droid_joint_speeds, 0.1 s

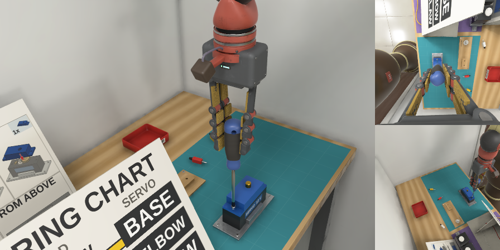R joints -9 3 33 106 0 38 103, 492 77 219, -1 0 -100, 100 -6 -1, 32. Torso joints 269. Camera 238 565 613, 49 -68 -55, -83 -56 -5

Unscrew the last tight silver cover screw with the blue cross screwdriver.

[0.01, -0.04, 0.02, 0.03, 0.04, -0.05, -2.19, 0.83, 0.000]
